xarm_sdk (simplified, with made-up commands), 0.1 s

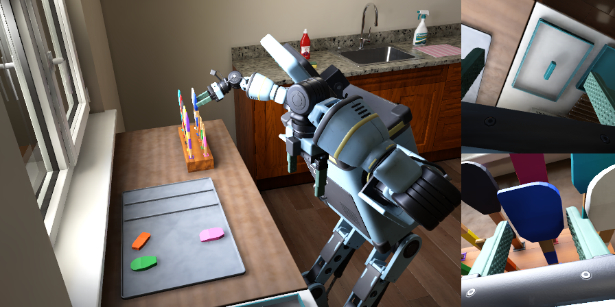R 286 -814 221, 90 -16 -40, -18 -98 0, 60. L 353 238 385, 0 0 -100, 0 100 0, 110. Base. Camera 810 948 903, -32 -83 -47, -92 38 -6
right.set_servo_cartesian([285.8, -813.8, 220.5, -179.4, -66.2, -10.9])
right.set_gripper_position(463)
left.set_servo_cartesian([353.3, 238.3, 385.4, 179.9, 0.0, -180.0])
left.set_gripper_position(850)
base.move(0.0, 0.0, 0.0)

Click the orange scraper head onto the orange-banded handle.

right.set_servo_cartesian([278.0, -812.3, 224.0, -179.4, -66.1, -10.8])
right.set_gripper_position(509)
left.set_servo_cartesian([353.3, 238.4, 385.4, 179.9, 0.0, -180.0])
